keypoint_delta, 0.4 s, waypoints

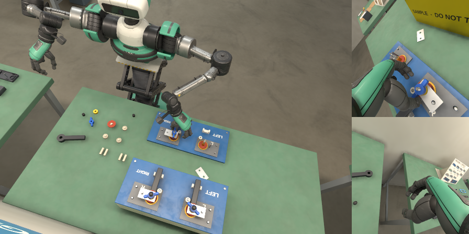R -529 728 679, -1 100 -1, -71 -1 -70, 29, tips 15 25 125, 24 69 126, 6 68 125, -10 40 66, -21 39 60. L 92 919 478, -10 99 7, -85 -12 51, 54, tips 16 -11 124, 24 -79 125, 7 -79 125, -10 -40 66, -21 -39 59. Base. Camera 990, 7 85 52, 100 -8 0

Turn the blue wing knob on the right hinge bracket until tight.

R500500499496501498502501504t500500500i500500500m500500500r500500500l500500500 L467497501526509487519494491t497497500i500499500m500500500r500500500l500500500 B500500500
